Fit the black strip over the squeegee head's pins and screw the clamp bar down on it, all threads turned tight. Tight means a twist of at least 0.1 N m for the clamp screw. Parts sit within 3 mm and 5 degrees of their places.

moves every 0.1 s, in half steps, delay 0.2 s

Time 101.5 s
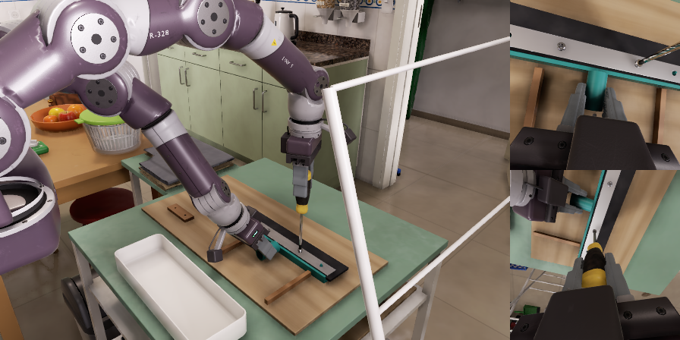C527 R526608442501600501547499588029e479516403 L507650443549582530563491423028e436547426

R496500498501616502500
R496500498500616500500
R494500499500616500500
R496500501500614500500
R496500501501616502500
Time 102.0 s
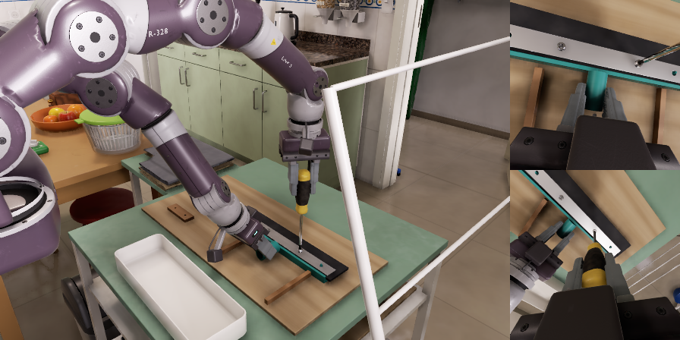C527 R525609441501600502600499499029e478516403 L507650443549582530563491423028e436548426

R497500500501616502500
R496500501501616502500
R496500501501616502500
R496500501501614502500
R496500501501614502500
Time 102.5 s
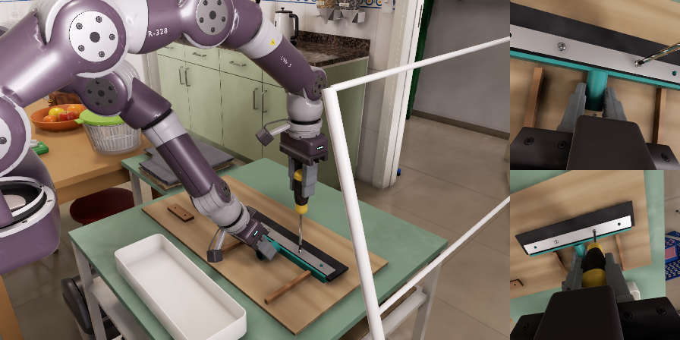C527 R525609442502600501547500412029e478516403 L507650443549582530563491423028e436548426

R496500501501616502500
R497500503501616502500
R498500501501616502500
R497500500503614500500
R497500500502616499500
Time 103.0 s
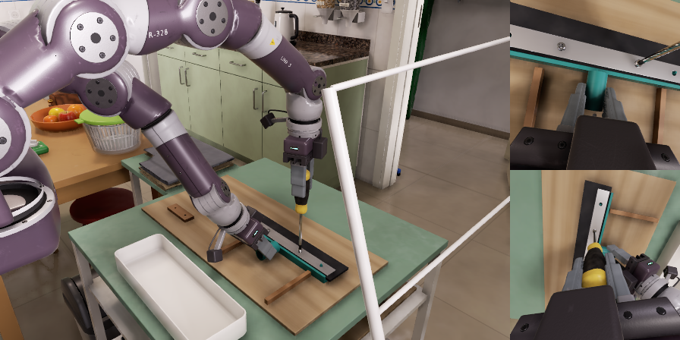C527 R525609442501600500444501417029e478517403 L507650443549582530563491423028e436548426

R498500501500616500500
R498500501501616502500
R499500498502616499500
R497500500502606499500
R498500501500566500500
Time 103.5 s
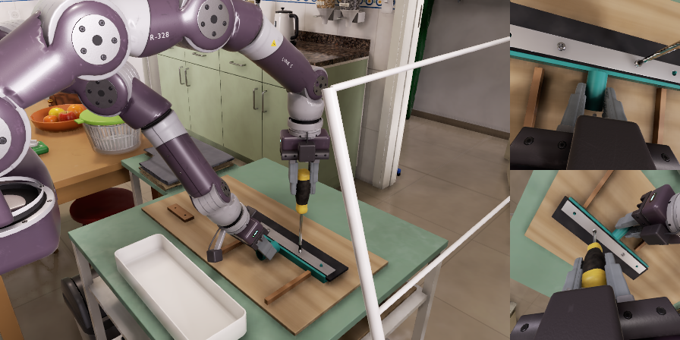C527 R526609442501600500400501510029e479517403 L507650443549582530563491423028e436547426

R498500501500526500500
hold
hold
R497494500500490500500
R497486500500476500500
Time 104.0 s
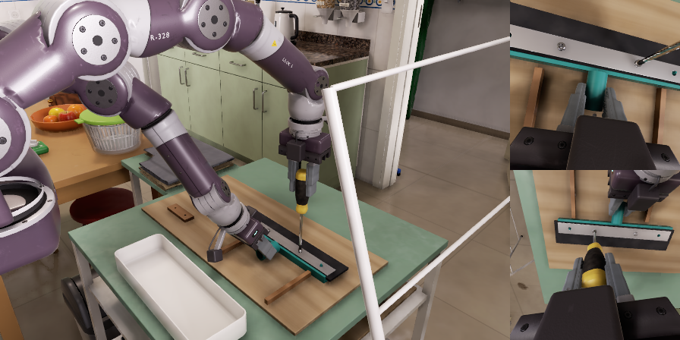C527 R526609442500600500419500558029e479517403 L507650443549582530563491423028e436548426

R497486500500440500500
R496490501499406498500
R496494501499390498500
R496496501500388500500
R496498501500386500500
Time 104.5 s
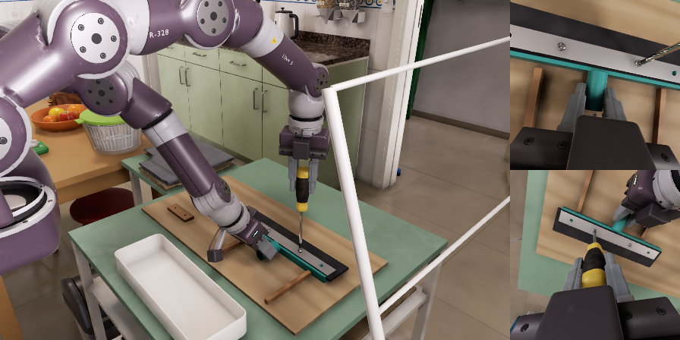C527 R525607442501600500402501519029e478516403 L507650443549582530563490423028e436547426

R496498498500386500500
R496496498500386500500
R496496498499386498500
R496498498499386498500
R496498498499386498500
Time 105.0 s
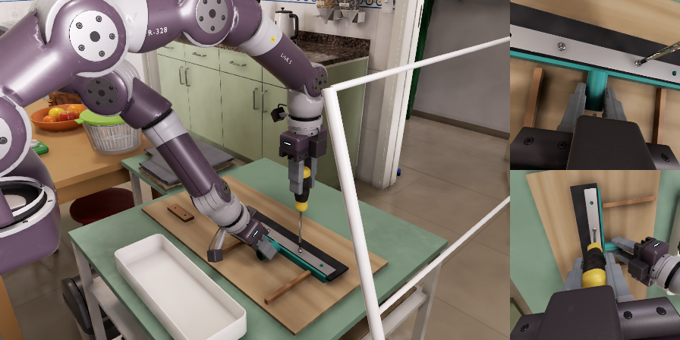C527 R525607442501600501435501424029e478515403 L507650443549582530563490423028e436547426

R497496500498386501500
R497496500498386501500
R496498498499386498500
R496498498500384497500
R497496500499384498500
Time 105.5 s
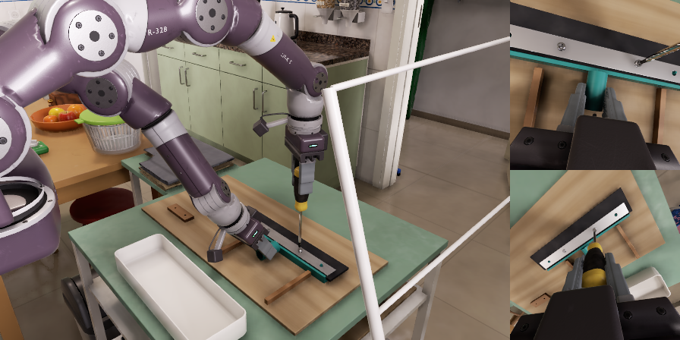C527 R525607442501600501535501406029e478515403 L507650443549582530563491423028e436547426

R500496500499386498500
R499498498499386498500
R499498498499386498500
R497496500499386498500
R497496500499386498500
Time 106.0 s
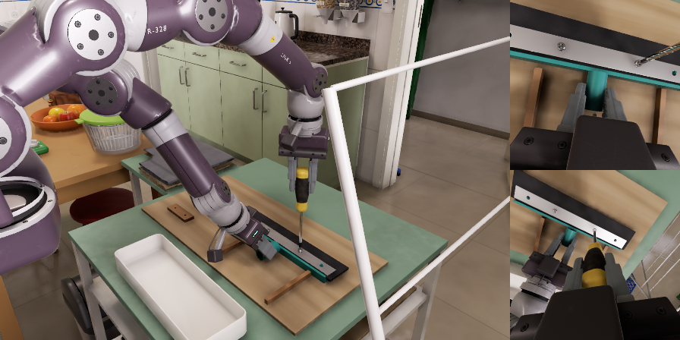C527 R525607441501600502599499487029e478515402 L507650443549582530563491423028e436547426

R497498500497386500500
R498498501498394501500
R498502501500434500500
R497506500502476499500
R496506498
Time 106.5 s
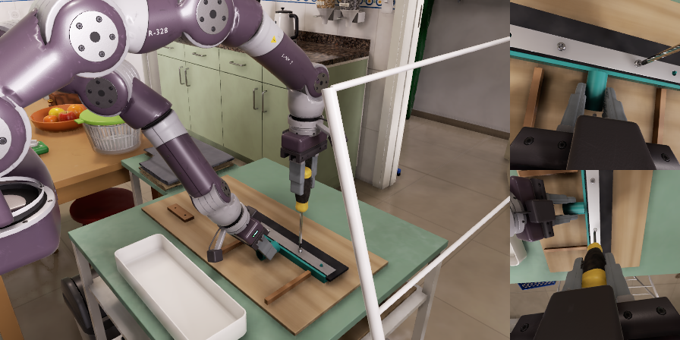C527 R526607441500600501561499579029e478516403 L507650443549582530563491423028e436547426

R497504500500508500500
R497502500500548500500
R496500498500592500500
R496500498500612500500
R494500499500614500500
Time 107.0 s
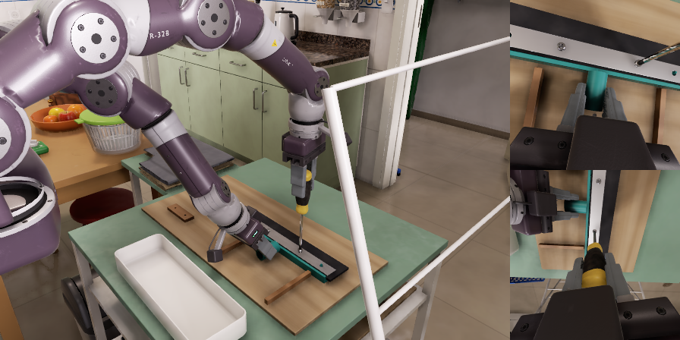C527 R526609441500600501564499577029e479517403 L507650443549582530563491423028e436547426

R494500499500616500500
R494500499501618502500
R497500500501616502500
R496500501501616502500
R496500501501616502500
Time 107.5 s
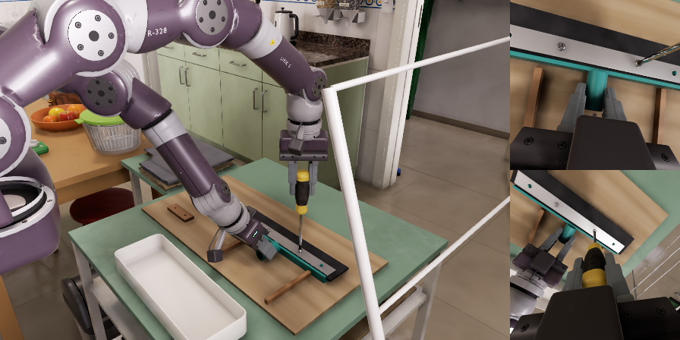C527 R525609441502600502598499481029e478516403 L507650443549582530563491423028e436548426

R496500501501616502500
R496500501501616502500
R496500501501616502500
R496500501501616502500
R497500503501616502500
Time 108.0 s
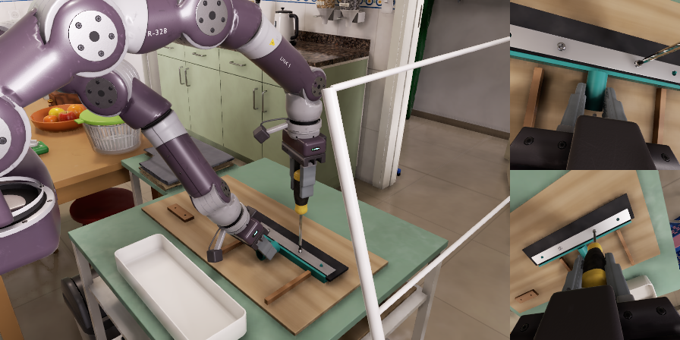C527 R525609442502600501529500404029e478516403 L507650443549582530563490423028e436547426

R498500501501616502500
R498500501501616502500
R497500500503618500500
R497500500502616499500
R498500501500614500500
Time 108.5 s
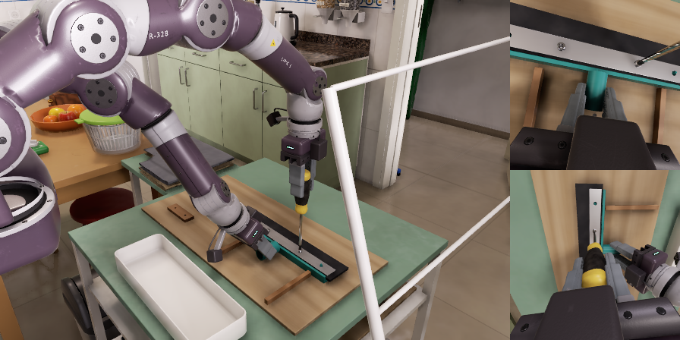C527 R525609442501600500429501430029e478517403 L507650443549582530563490423028e436548426

R498500501501616502500
R497500500502618499500
R497500500502608499500
R497500500500566500500
R497500500500526500500
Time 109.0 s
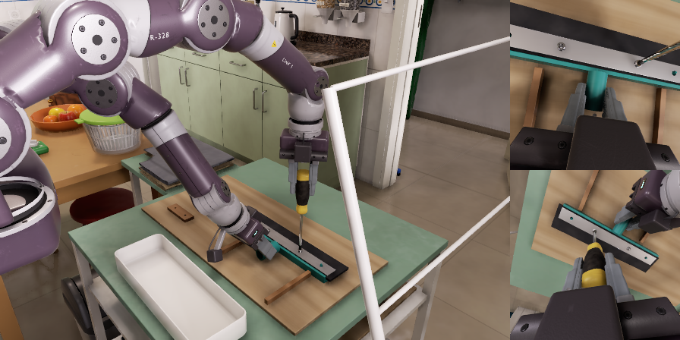C527 R525609442501600500405501531029e478517403 L507650443549582530563491423028e436547426

R497500500
hold
R497500500500498500500
R497494500500490500500
R497486500500476500500
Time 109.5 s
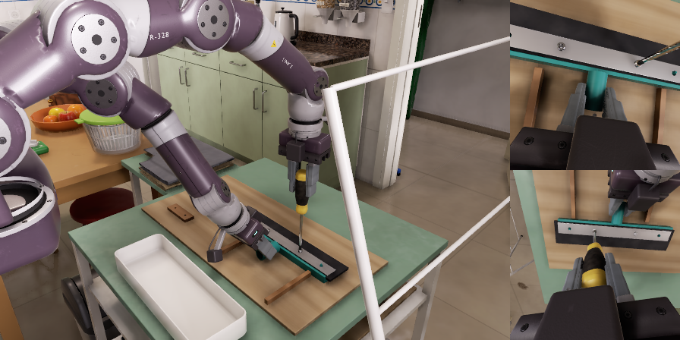C527 R526609442501600500419500558029e479517403 L507650443549582530563491423028e436548426

R497486500500442500500
R496490501499406498500
R496496501499390498500
R496496501500386500500
R496498501500386500500
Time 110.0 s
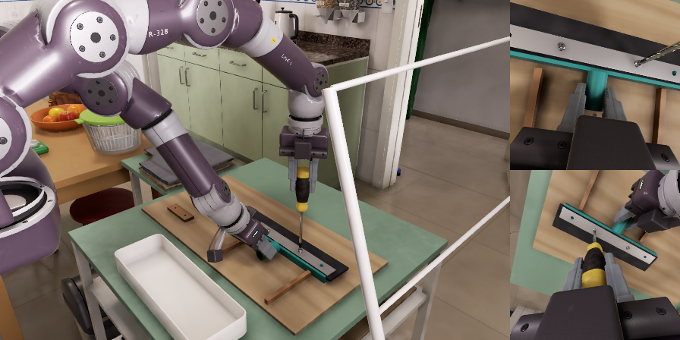C527 R525607442501600500400501509029e478516403 L507650443549582530563491423028e436547426

R496498498500386500500
R496498498499384498500
R497496500499384498500
R496496501499386498500
R496496498498386501500
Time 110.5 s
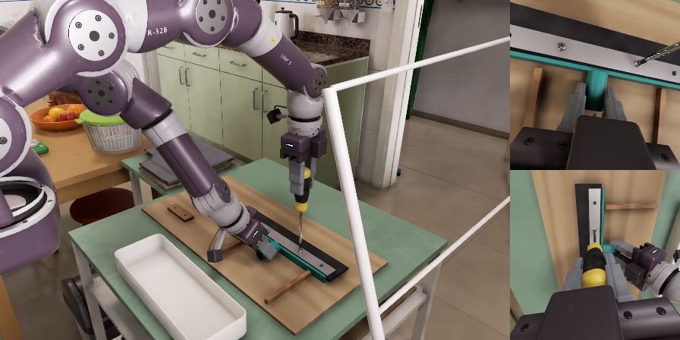C527 R525607442502600501444502417029e478516403 L507650443549582530563491423028e436547426

R496496498498386501500
R497496500499386498500
R497498500499386498500
R496498498499386498500
R497496497500384500500
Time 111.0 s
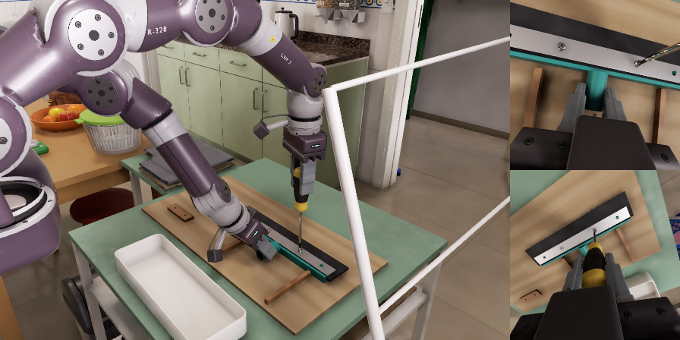C527 R525607442501600501545500411029e478515403 L507650443549582530563491423028e436547426

R499496498500384500500
R499498498499386498500
R499498498499386498500
R497496500499386498500
R498496501499386498500
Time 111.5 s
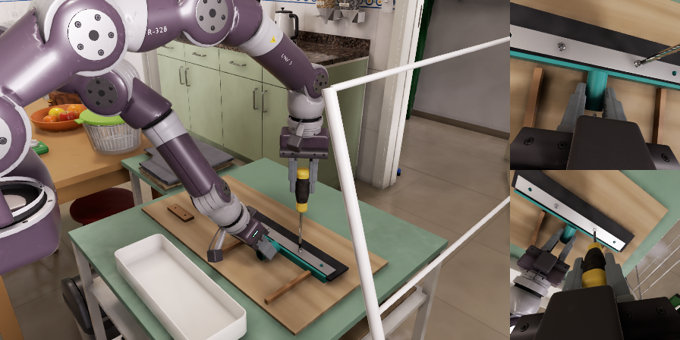C527 R525607441501600501600499498029e478515402 L507650443549582530563491423028e436547426

R498496501499386498500
R498498501500392500500
R497502500500432500500
R497506500
R497508500500496500500
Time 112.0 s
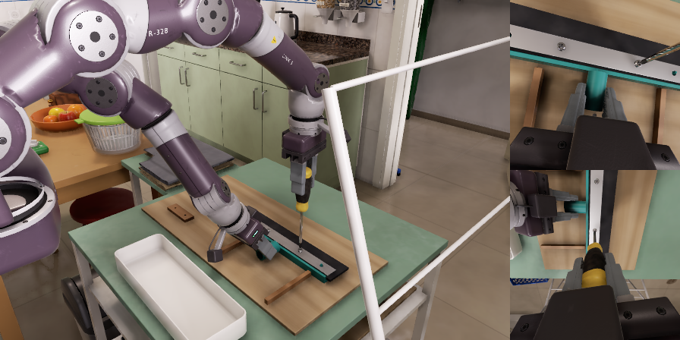C527 R526607441500600501556499583029e478516403 L507650443549582530563491423028e436547426

R497506500500508500500
R496502498500548500500
R496500498500592500500
R496500498500612500500
R494500499500616500500
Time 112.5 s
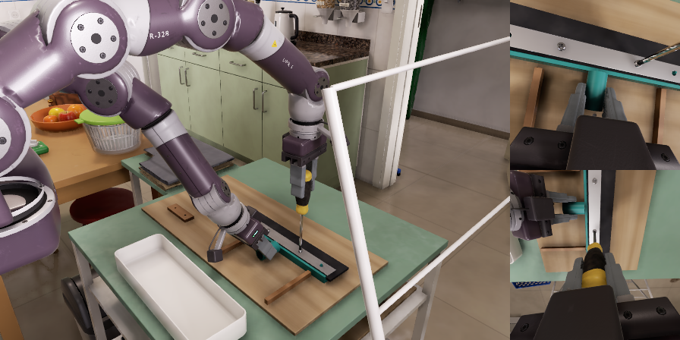C527 R526609441501600502571499571029e479517403 L507650443549582530563491423028e436548426

R494500499500616500500
R494500499500618500500
R496500498501616502500
R497500500501616502500
R496500501501616502500
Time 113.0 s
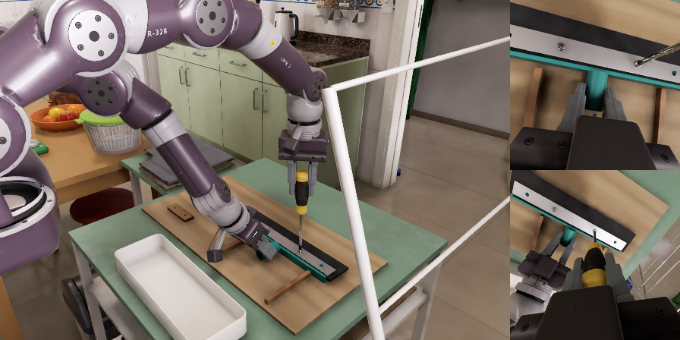C527 R525609441502600502595499470029e478516403 L507650443549582530563491423028e436548426

R496500501500616500500
R496500501501616502500
R496500501501618502500
R496500501501616502500
R497500503501616502500
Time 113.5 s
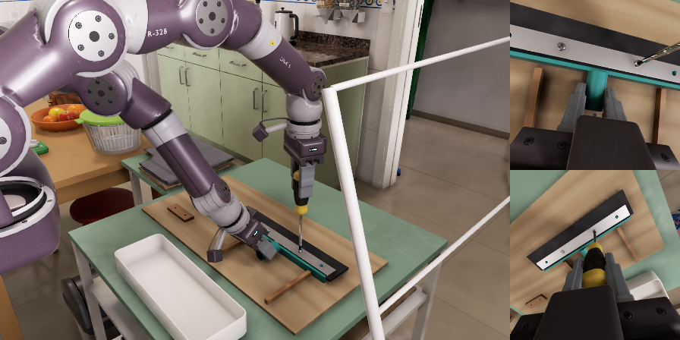C527 R525609442502600501519501402029e478516403 L507650443549582530563491423028e436548426

R498500501501616502500
R498500501501616502500
R497500500503616500500
R497500500502616499500
R498500501500616500500
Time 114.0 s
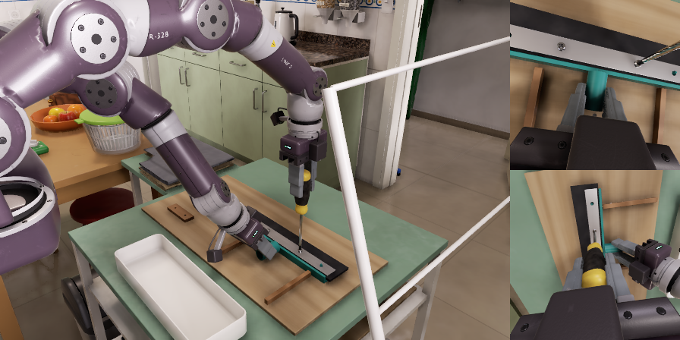C527 R525609442501600500422501438029e478517403 L507650443549582530563491423028e436548426

R498500501500616500500
R497500500502618499500
R497500500502610499500
R497500500500568500500
R498500501500524500500
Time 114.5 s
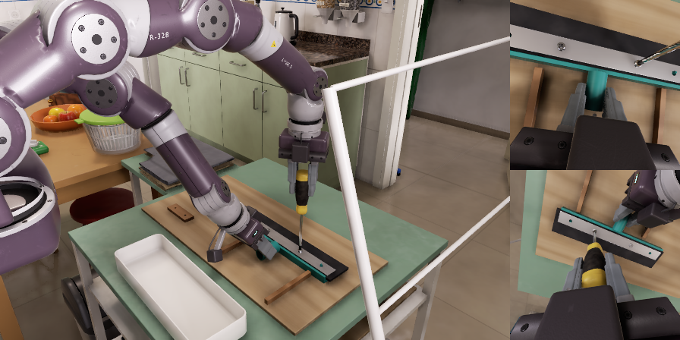C527 R525609442501600500408501540029e478518403 L507650443549582530563491423028e436547426

R497500500
hold
hold
R497494500500490500500
R497486500500476500500
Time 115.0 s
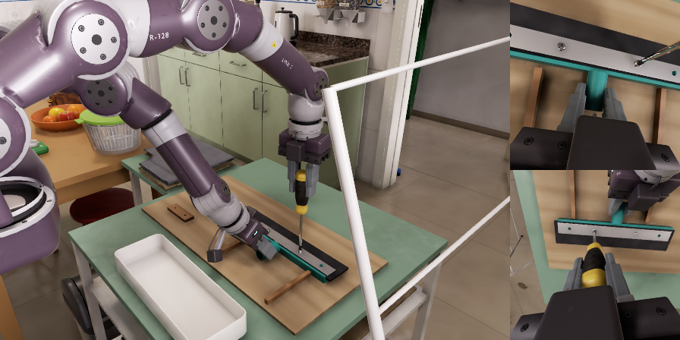C527 R525609442501600500419500558029e479518403 L507650443549582530563491423028e436548426

R498486501500442500500
R496490501500406500500
R496496501500390500500
R496496501499386498500
R494498499499386498500
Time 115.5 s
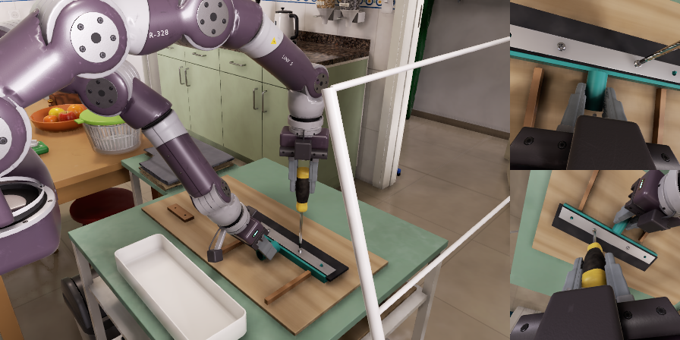C527 R525607442501600501400501509029e478516403 L507650443549582530563491423028e436547426

R494496499500384500500
R496496498500386500500
R497498500499388498500
R497498500499386498500
R496496498498384501500
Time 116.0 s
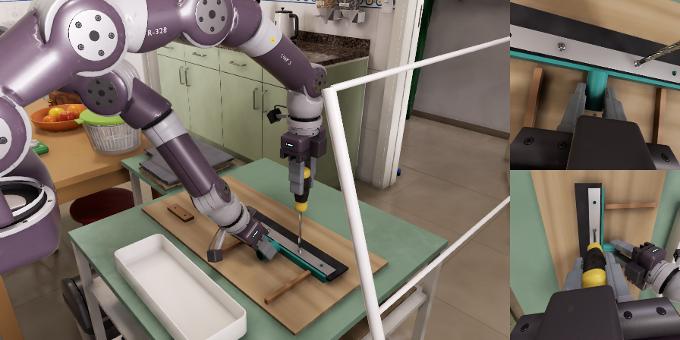C527 R525607442501600501444501417029e478516403 L507650443549582530563491423028e436547426

R496496498498384501500
R497498500499386498500
R499498498500386497500
R497496497500386500500
R496496498500386500500
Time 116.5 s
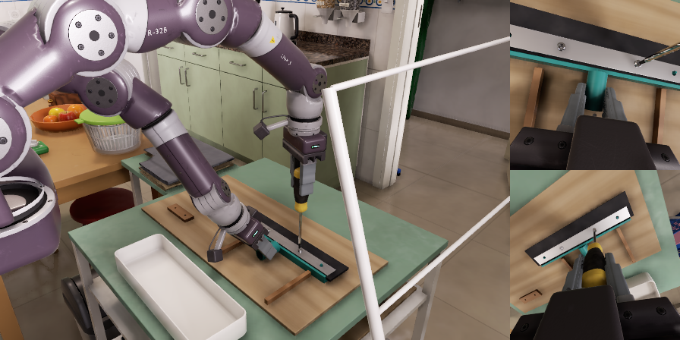C527 R525608442501600501546500411029e478516403 L507650443549582530563491423028e436547426

R497498500499386498500
R499498498499386498500
R499496498499384498500
R497496500499386498500
R498496501499386498500
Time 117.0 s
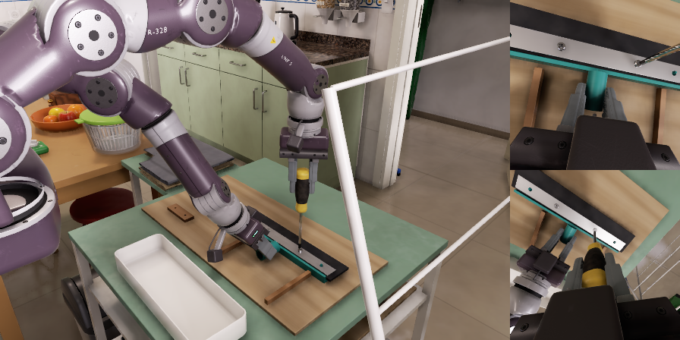C527 R525608441501600501600499497029e478515402 L507650443549582530563491423028e436547426

R498498501499386498500
R498498501500394500500
R497502500500432500500
R497506500
R496508498
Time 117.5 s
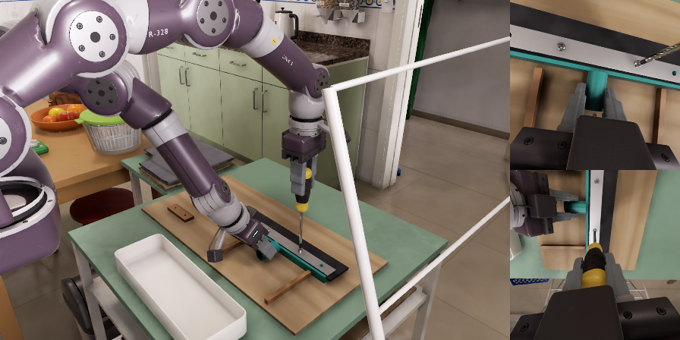C527 R526607442500600501556499583029e478516403 L507650443549582530563491423028e436547426

R497506500500508500500
R496502498500548500500
R496500498500592500500
R496500498500612500500
R496500498500616500500
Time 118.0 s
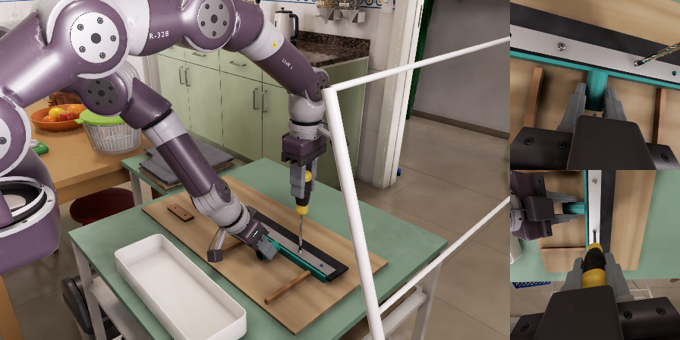C527 R526609441501600502571498571029e479517403 L507650443549582530563491423028e436547426

R494500499500616500500
R494500499500618500500
R496500501501618502500
R497500500501616502500
R496500501501616502500
